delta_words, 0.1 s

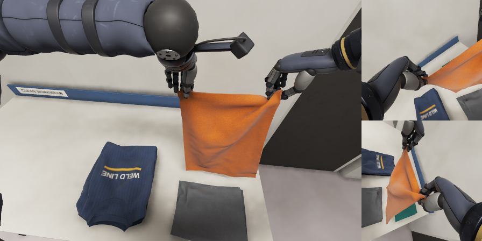R 242 275 322, -3 100 4, -71 -5 71, 0, tips 15 44 122, 21 58 125, 4 56 123, -13 53 122, -28 55 109. L 15 274 347, 1 100 5, -11 5 -99, 0, tips 16 -37 126, 25 -52 126, 5 -51 126, -13 -47 122, -27 -49 109. Base. Head 6 49. Camera 1594, 0 75 66, 100 0 0

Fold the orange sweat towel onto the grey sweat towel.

R away 2 tipaway 0t502516493i499487495m501497499l500500500 L away 2 tipaway 0t502469486i494518492m500508495r500500500l500500500 B500500500 E500500
